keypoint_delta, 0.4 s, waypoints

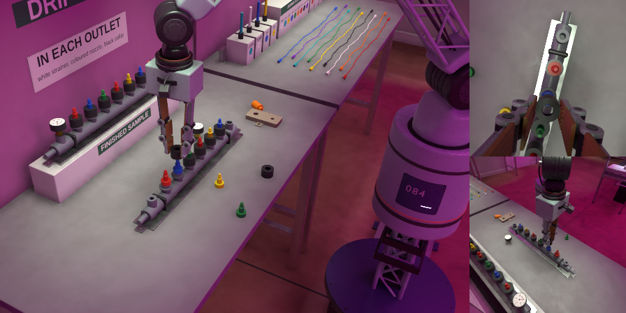R -122 763 1091, 0 100 0, -93 0 37, 35. Base. Camera 919, 2 59 81, 100 -4 0

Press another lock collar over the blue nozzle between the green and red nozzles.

R500525499493500505507500499 B500500500
